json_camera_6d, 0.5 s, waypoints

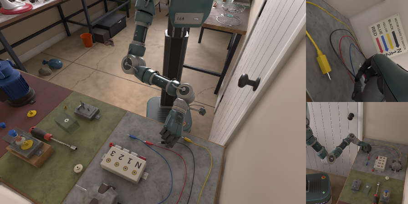R 50 170 711, -51 75 42, -2 47 -88, 0, tips 15 37 105, 18 59 109, 7 45 63, -10 43 56, -22 42 51. Base. Camera 655, 2 -67 -74
{"arm": {"position": [0.050, 0.170, 0.711], "rotation": [0.863, 0.455, 0.220, -0.025, 0.472, -0.881], "gripper": 0.000, "thumb": [0.015, 0.037, 0.105], "index": [0.018, 0.059, 0.109], "middle": [0.007, 0.045, 0.063], "ring": [-0.010, 0.043, 0.056], "little": [-0.022, 0.042, 0.051]}, "base": [0.000, 0.000, 0.000]}

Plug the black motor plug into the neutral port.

{"arm": {"position": [0.034, 0.155, 0.671], "rotation": [0.932, 0.333, -0.142, -0.276, 0.400, -0.874], "gripper": 0.000, "thumb": [0.018, 0.046, 0.101], "index": [0.020, 0.048, 0.102], "middle": [0.007, 0.045, 0.062], "ring": [-0.010, 0.044, 0.056], "little": [-0.022, 0.042, 0.050]}, "base": [0.000, 0.000, 0.000]}
